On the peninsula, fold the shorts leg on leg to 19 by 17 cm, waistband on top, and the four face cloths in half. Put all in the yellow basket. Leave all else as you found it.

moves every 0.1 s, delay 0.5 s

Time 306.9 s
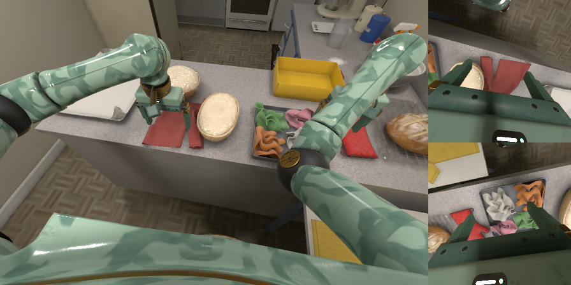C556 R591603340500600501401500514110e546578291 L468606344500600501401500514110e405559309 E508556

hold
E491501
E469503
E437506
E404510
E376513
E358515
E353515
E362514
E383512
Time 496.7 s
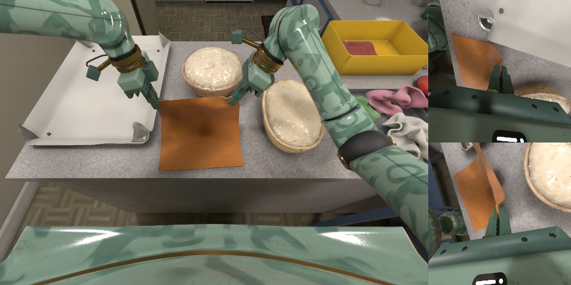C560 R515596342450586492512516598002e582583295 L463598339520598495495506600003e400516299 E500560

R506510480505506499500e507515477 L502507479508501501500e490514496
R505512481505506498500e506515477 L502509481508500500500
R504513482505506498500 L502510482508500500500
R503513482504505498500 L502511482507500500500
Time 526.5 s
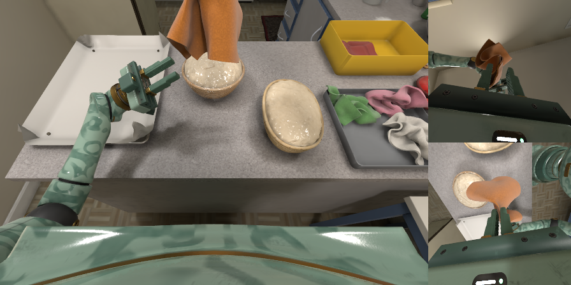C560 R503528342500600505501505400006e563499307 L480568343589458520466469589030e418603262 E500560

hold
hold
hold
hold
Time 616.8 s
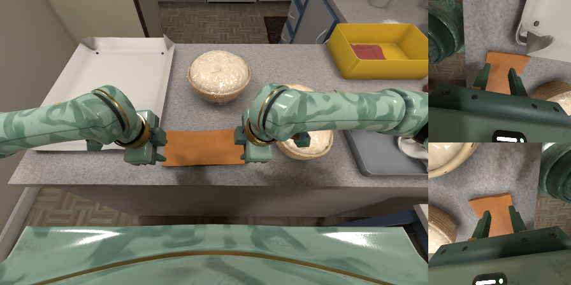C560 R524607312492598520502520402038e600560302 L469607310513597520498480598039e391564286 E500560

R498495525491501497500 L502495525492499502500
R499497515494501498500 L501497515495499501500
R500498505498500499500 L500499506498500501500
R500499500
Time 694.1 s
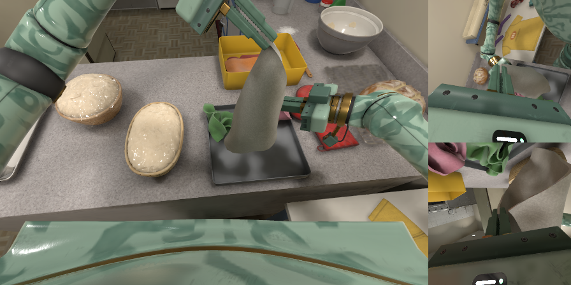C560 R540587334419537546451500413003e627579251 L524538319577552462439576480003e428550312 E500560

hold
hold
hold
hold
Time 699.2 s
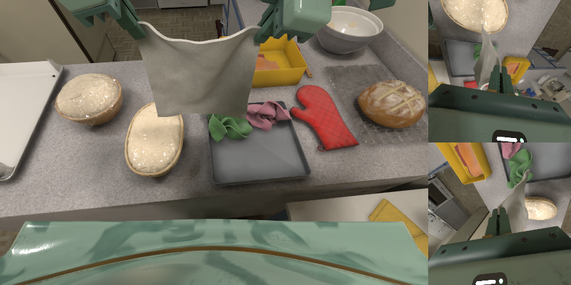C560 R523545335478585548499549413003e602528307 L471542332515590541486461591003e401529302 E500560

hold
hold
R499500500
R499500500
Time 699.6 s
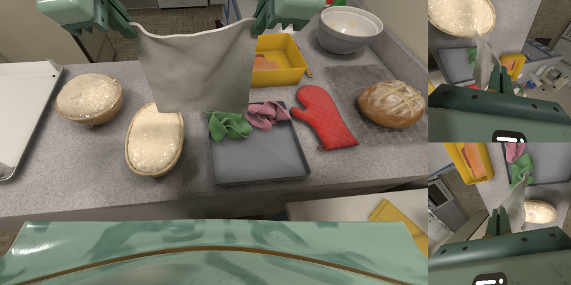C560 R521542335484586549503550414003e598522308 L468542333515586550496450587003e398533301 E500560

hold
hold
hold
B500502500
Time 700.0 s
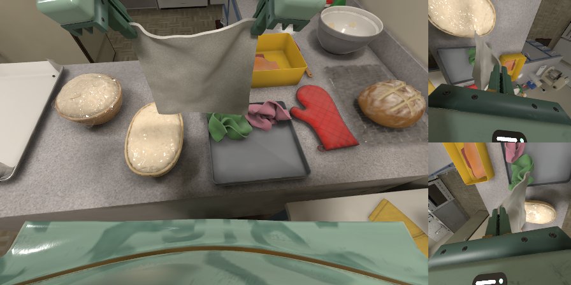C560 R521542335484586549503550414003e598522308 L468542333515586549496450587003e398533301 E500560

B499507501
B498514502
L497499499501500499500 B497520503
B496526504
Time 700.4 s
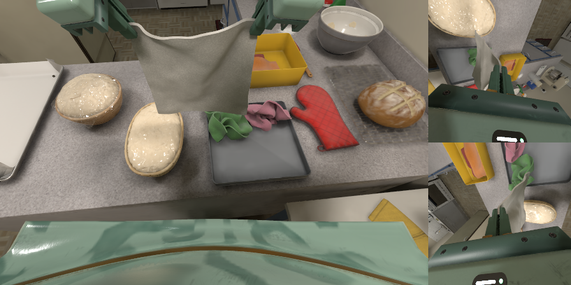C560 R521542335484586549503550414003e597522308 L468542333515586549496451587003e398533301 E500560

B494531504
B494536505
B493541506
B493544506
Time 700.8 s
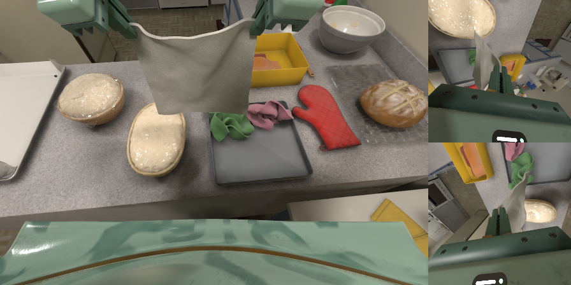C560 R521542335483586549503550414003e597522308 L468542333515586549497451587003e397533301 E500560

B492548506
B492550507
B492552507
B491553507
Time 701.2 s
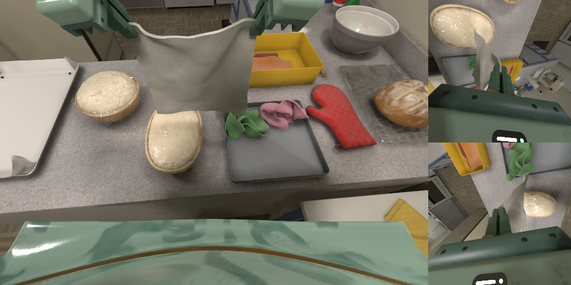C560 R521542335484586549503550414003e597522308 L468542333515585550496450586003e397533301 E500560

B491553508
B491553508
B491552507
B492550507
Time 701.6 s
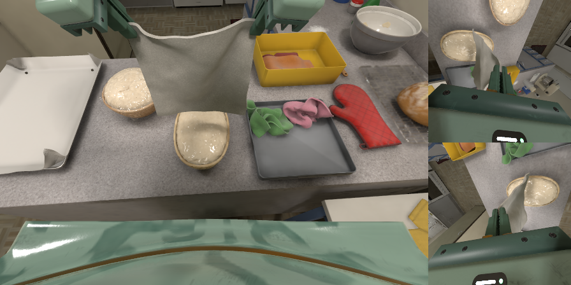C560 R521542335484586549503550414003e597522308 L468542333515585550496450586003e398533301 E500560

B493548507
B493543506
B493540505
B494535505
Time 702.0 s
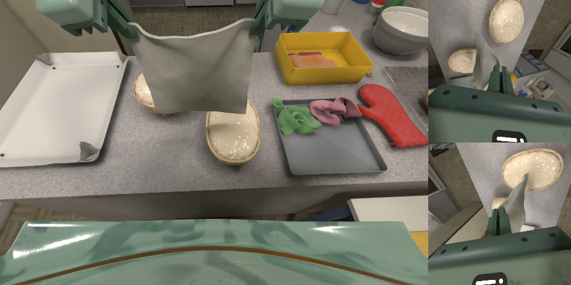C560 R521542335484586549503550414003e597522308 L468542333515585550496450586003e398533301 E500560

B495531504
B496525503
B497519503
B498513502
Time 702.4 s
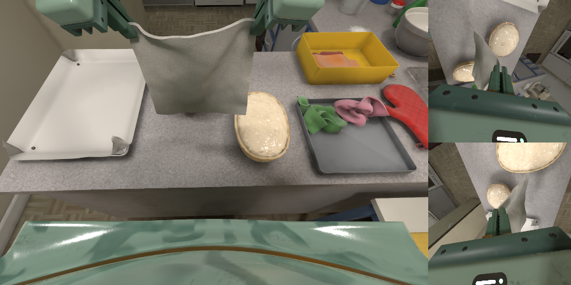C560 R521542335484586549503550414003e598522308 L468542333515585550496450587003e398533301 E500560

B499507501
hold
hold
hold
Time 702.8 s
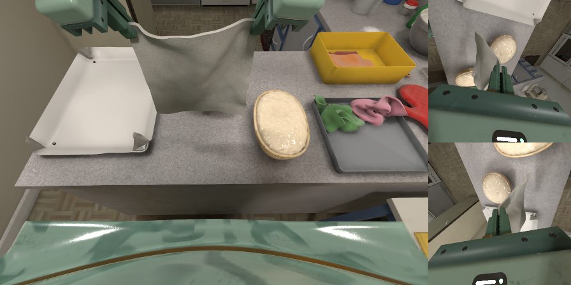C560 R521542335484586549503550414003e598522308 L468542333516585550496450586003e398533301 E500560

R500499499500499500500
hold
hold
hold
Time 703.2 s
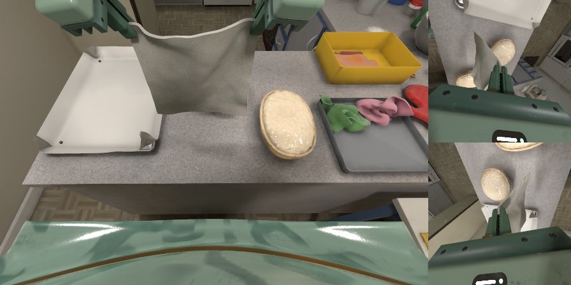C560 R521542335484586549503550414003e598522308 L468542333515585550496450586003e398533301 E500560

R500507494495500500500 L500507493495500500500
R499515488490500499500 L499515487490500500500
R499520484488499499500 L498520483488499499500
R499522482488499499500 L498521481488499499500
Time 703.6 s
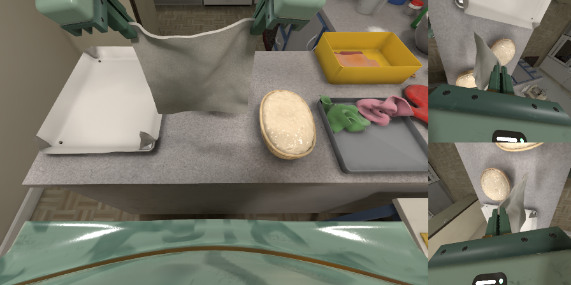C560 R521542335483586549504550414003e598522308 L468542333515585550496450586003e398533301 E500560

R499523481488500499500 L498523480488500500500
R499524481488500499500 L498524480488500500500
R500524482487499500500 L499524481488500499500e496514496
R500522483488499500500 L499522483489500499500e498514497
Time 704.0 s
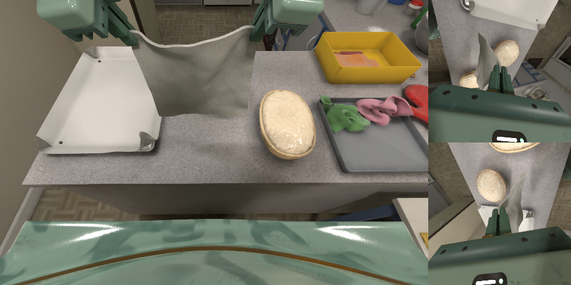C560 R521545333484589543504544410003e597522308 L468545331515588544496456590003e397533300 E500560

R501521484490500500500 L500521484490500500500e498513497
R501521486492500499500 L501521485491500500500
R500520486492500499500e500516501 L501520486492500500500
R500520487492500500500 L500520487493500500500
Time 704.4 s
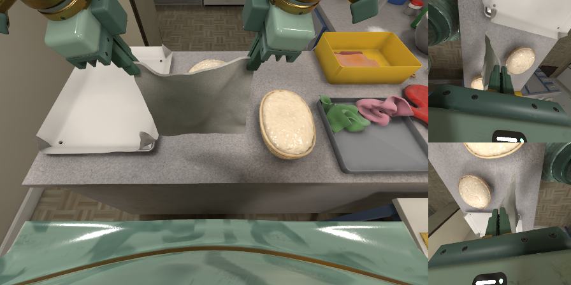C560 R521555326485595527505528404003e598525308 L467555323516595528495472596003e394536298 E500560

R500518490493500500500 L500518490493500500500
R501517492493500500500 L501517492493500500500
R501516495495500500500 L500515495495500500500
R500514498497500500500 L500514498
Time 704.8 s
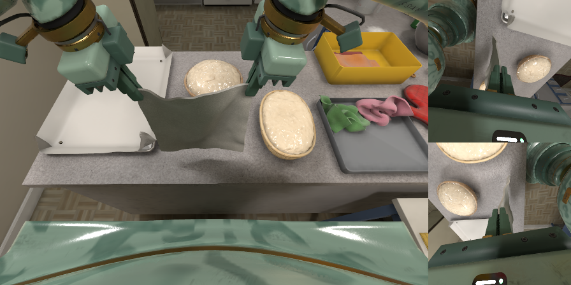C560 R521565319485598513506514401003e599531308 L467565316517598514495486599003e393542297 E500560

R500512499 L500513500499500499500
R500512500499500500500 L500512500499500499500
R500512503498500500500 L500512503498500500500
R500513507498500500500 L500512506498500500500
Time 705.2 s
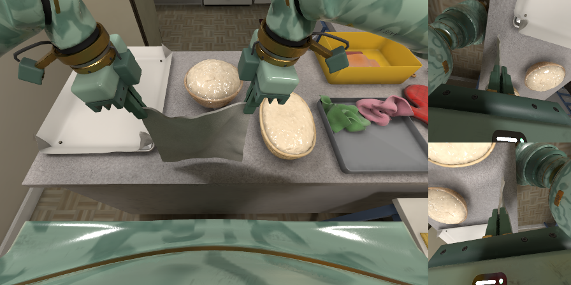C560 R521572315486599502506503400003e599537308 L467573312517598504495497600003e393547295 E500560

R500513511498500500500 L500513511498500500500e505514499
R499513515498500500500 L499513516498500500500
R499514518498500499500 L499514518497500500500
R499514519498500500500 L499514518
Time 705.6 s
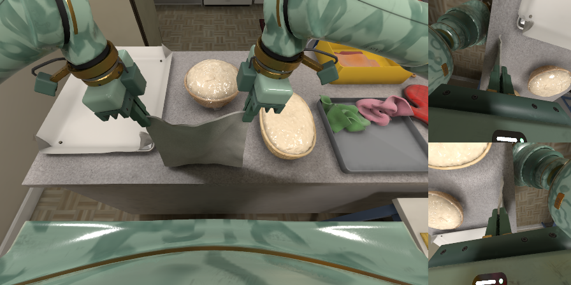C560 R521578314486599499506500400003e599541308 L467578311518598501495500600003e393552294 E500560

R499515518e493515500 L499515518
R499516519e493516499 L499515519
R499518520e492515500 L499517520
R499518521e491514500 L499519521
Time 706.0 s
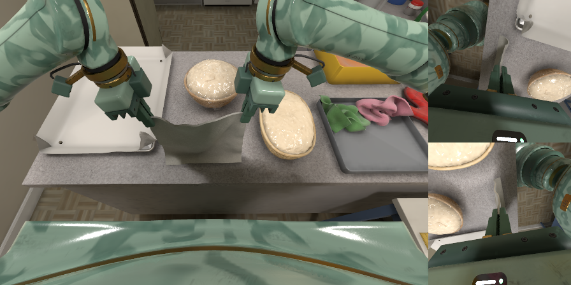C560 R521584319486599496506496400003e598546308 L467584316518598498495503600003e394557294 E500560

R499519522e490515500 L500520522
R499519522 L499519523
R499520522 L499519522
R499519522 L499519522
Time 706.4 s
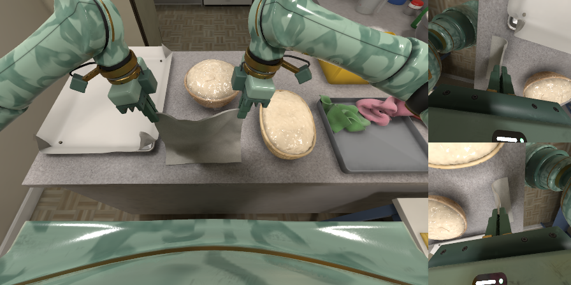C560 R520591327486599493506494400003e595552308 L467591324518598496495505600003e397562294 E500560

R499519520 L499518521e515515500
R499517519 L500517519
R500515517 L500515517
R499512515 L500512515
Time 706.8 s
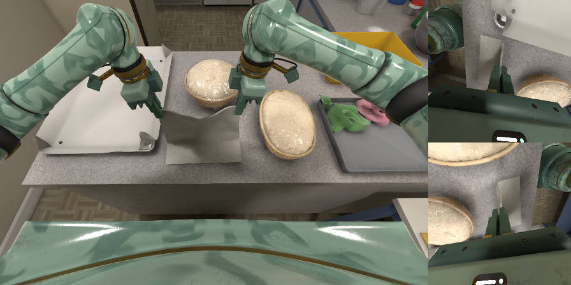C560 R520599336486599493506494400003e591558307 L466599334518598495495505600003e402568294 E500560

R499507509 L500507508
L500502502
hold
hold
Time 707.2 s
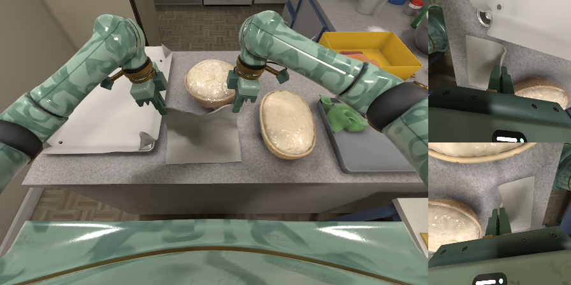C560 R519607345486599493506494400003e586562307 L465607342518598495495506600003e408573294 E500560

hold
R500500499500500499500
hold
R501498497502500500500 L500498497502500500500
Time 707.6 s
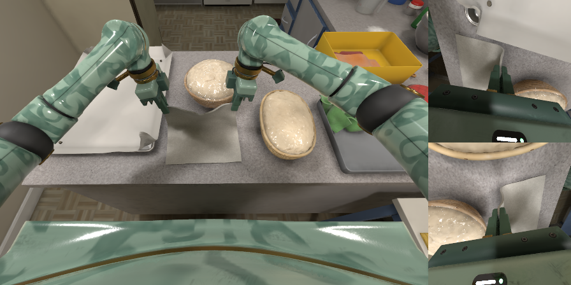C560 R519611349486599494506495400003e583564307 L465611346518598496495505600003e411575295 E500560

R503496491506501499500 L501496493506500501500
R504494486509501498500 L501495489509500501500
R504494482510501498500 L501495485510501501500
R502497481509501499500 L501497484509501501500
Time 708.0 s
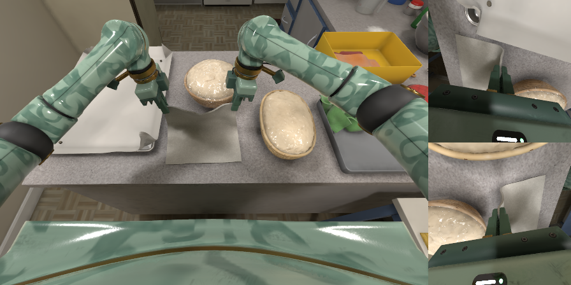C560 R519611349486599494506495400003e583564308 L465610347517598496495505600003e411575295 E500560

R501501481508501499500 L501500483508501501500
R501504482506500500500 L501504482507500501500
R501506482506500500500 L501507481506500500500e494513482
R500509481506500500500e508513489 L501509481506500500500
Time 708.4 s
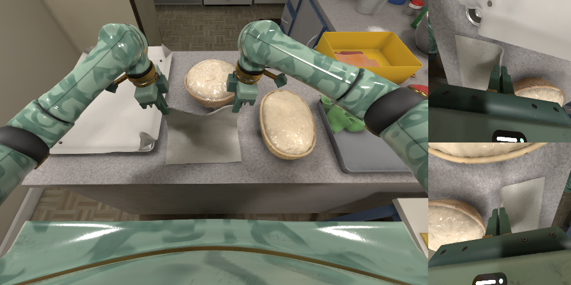C560 R520609346488599502505503400003e587564306 L466609344517599504495497600003e408576292 E500560

R500511482506500500500 L500511482506500500500
R501511483506500500500 L500512483506500500500
R501512484506500500500 L500513484505500500500
R501514484505500500500 L500514484504500501500
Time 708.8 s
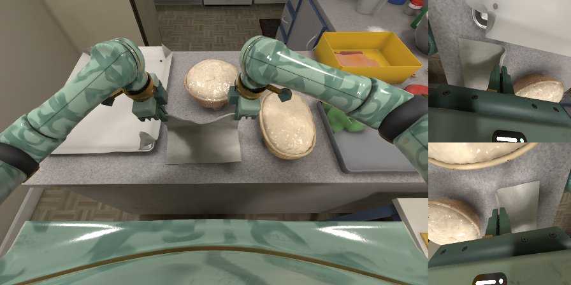C560 R521609339489598514504515401003e593566303 L466609337515598516496484599003e403579287 E500560

R502515484505500500500 L500515484504500501500
R502516485505500501500 L500516485505500500500
R501516487505500501500 L500516487505501500500
R501516490504500500500 L500516489504500500500
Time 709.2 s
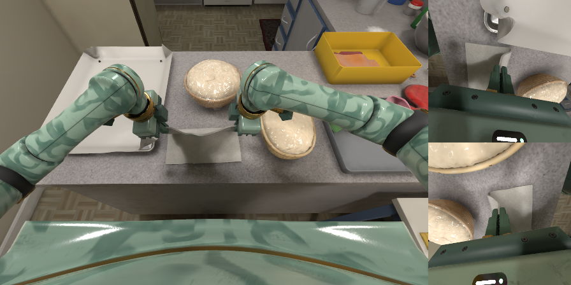C560 R521614331489597523504524403003e596571299 L466614330515596525496476597003e401585278 E500560

R500517492503500500500 L500517491503500500500
R500517493 L500517493502500500500
R500515494502500500500 L500515494502500500500
R500511495 L500512495
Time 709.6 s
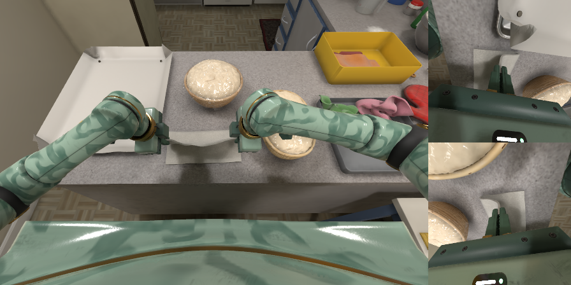C560 R522620325488595530503531405003e599576294 L466620323514594531496469595003e399589270 E500560

R500506497
hold
hold
hold
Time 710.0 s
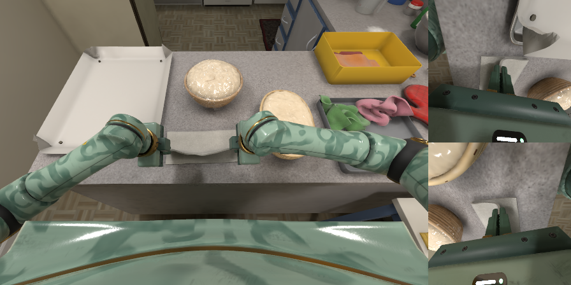C560 R522628321488593534503535406003e600581289 L466628320514593535496465594003e398592263 E500560

hold
hold
R500499500 L500500500
hold
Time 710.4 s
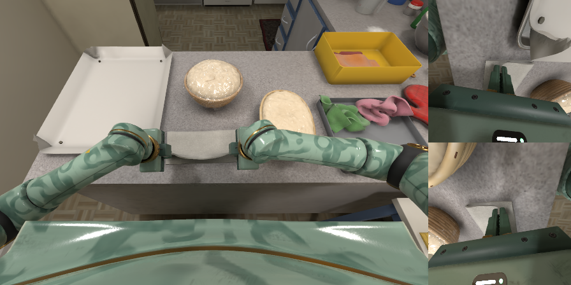C560 R522631320488593535503536407003e600582288 L466631318514592536496464593003e398593261 E500560

R500499500
hold
hold
R500499500500500500510 L500499500500500500510
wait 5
R500499500500500500513 L500499499500500500513
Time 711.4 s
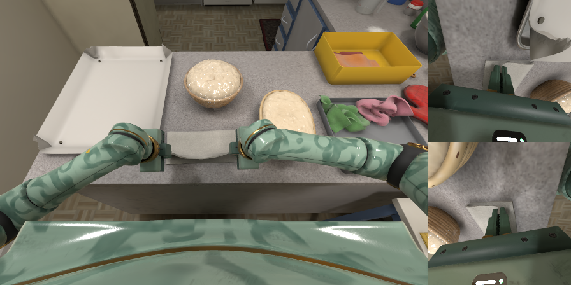C560 R522631320488593535503536407006e600582288 L466631319514592536496464593013e398593261 E500560

hold
R501494499498500500515 L500495499498500500512
R501486498494500499500 L500486498494500501500
R501479497491500498505 L501478497491500501504
R500475497489500498500 L502475496489500501500e506492524
R500477500489500498503 L502477499489499501504e506490526
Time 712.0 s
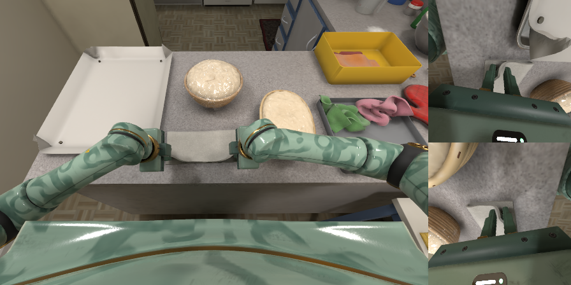C560 R522630320488593535503536407026e600582288 L466631318514592536496464593026e398593261 E500560

R500483506490500498500 L501483505489499502500e507488528
R499489514490500497503 L501489513490500502503
R498492522490501497500 L501492522490500502500
R497493528491501496504 L501493529490500502503
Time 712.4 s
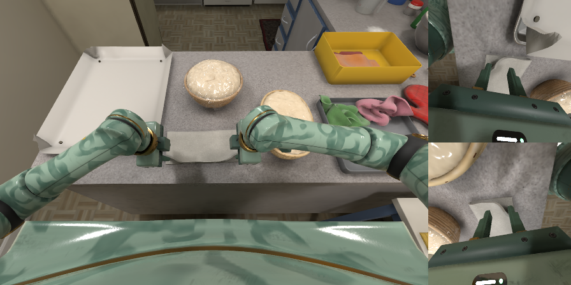C560 R522624319490596526504527404035e599579291 L466624317514595528496473596035e398591265 E500560

R496494532491500496500 L501494533490500502500
R497495532491500497503 L501495532491500502503
R498496528491500497500 L501495528491500502500e519488524
R498496521493500498500 L501496520493500502500
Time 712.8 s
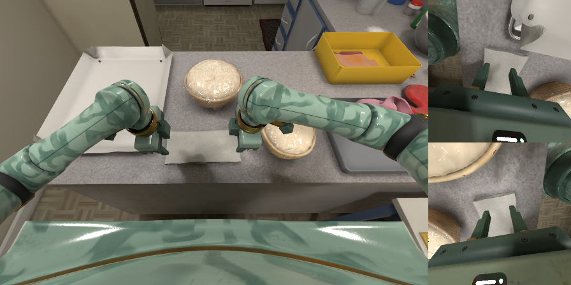C560 R522618323493599512504512401041e596572298 L467618321512598513496487599042e401587277 E500560

R498498510496500499500 L500497509
hold
hold
L500500499
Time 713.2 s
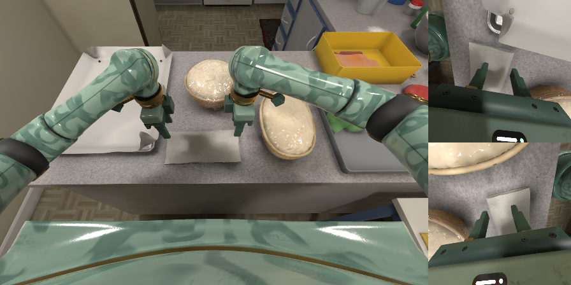C560 R521615336498600498504498400048e588566305 L467616334509600498496502600048e408580289 E500560

hold
hold
L500500500
hold
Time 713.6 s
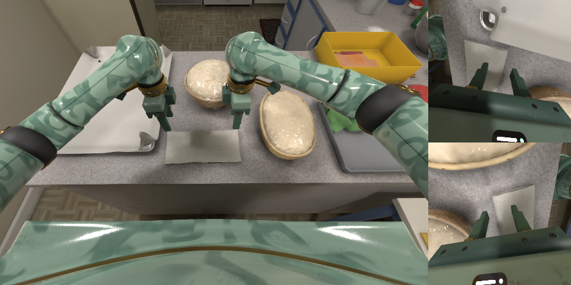C560 R520615340500600492504492400048e582564308 L467614338507600494497507600048e412577294 E500560

L500500500
hold
hold
R500507500 L500508500499500500500
R500515501499500500500 L500516501498500501500
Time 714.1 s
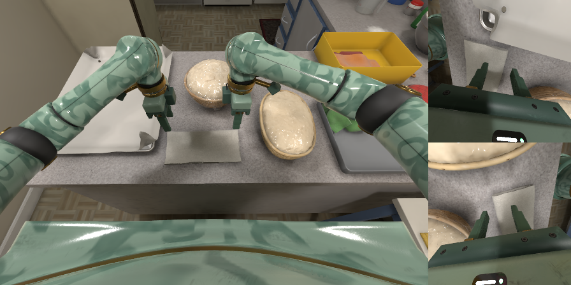C560 R520615340500600493504493400048e583564308 L467615338507600494496506600048e412578294 E500560

R500521501497500500500e492515495 L500521502497500501500
R500523502 L500523503497500501500
R500523501498500500500 L500522502
R500521501498500500500 L500520500499500500500
R499517500 L500517500499500500500
R499515499 L500515500e507509495
